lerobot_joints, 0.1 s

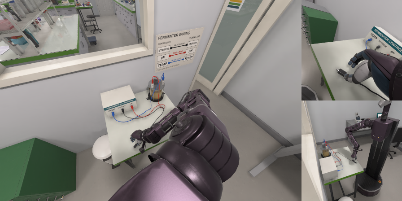R joints 25 62 -88 125 -12 -50 98, 304 -143 45, -2 23 -97, 100 9 0, 27, tips 13 20 104, 20 59 105, 5 60 105, -9 34 55, -18 32 50. Torso joints 767. Base. Head -48 51. Camera 101 -60 703, 43 -47 -77, -74 -67 0
{"j1.pos": 24.9, "j2.pos": 61.8, "j3.pos": -87.7, "j4.pos": 124.6, "j5.pos": -12.2, "j6.pos": -49.8, "j7.pos": 98.4, "grip.pos": 33, "thumb_x.pos": 12.6, "thumb_y.pos": 20.2, "thumb_z.pos": 104.1, "index_x.pos": 19.7, "index_y.pos": 59.5, "index_z.pos": 105.1, "middle_x.pos": 5.2, "middle_y.pos": 59.8, "middle_z.pos": 104.8, "ring_x.pos": -8.7, "ring_y.pos": 34.2, "ring_z.pos": 55.2, "little_x.pos": -17.7, "little_y.pos": 32.5, "little_z.pos": 50.1, "t1.pos": 767.1, "forward.pos": 0.0, "left.pos": 0.0, "turn_left.pos": 0.0, "pan.pos": -47.9, "tilt.pos": 50.6}

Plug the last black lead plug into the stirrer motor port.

{"j1.pos": 23.6, "j2.pos": 58.4, "j3.pos": -88.4, "j4.pos": 119.9, "j5.pos": -14.9, "j6.pos": -48.5, "j7.pos": 100.0, "grip.pos": 29, "thumb_x.pos": 12.6, "thumb_y.pos": 21.3, "thumb_z.pos": 104.1, "index_x.pos": 19.7, "index_y.pos": 58.2, "index_z.pos": 105.1, "middle_x.pos": 5.2, "middle_y.pos": 58.1, "middle_z.pos": 104.8, "ring_x.pos": -8.7, "ring_y.pos": 34.3, "ring_z.pos": 55.2, "little_x.pos": -17.7, "little_y.pos": 33.5, "little_z.pos": 50.1, "t1.pos": 766.7, "forward.pos": 0.0, "left.pos": 0.0, "turn_left.pos": 0.0, "pan.pos": -47.7, "tilt.pos": 50.6}
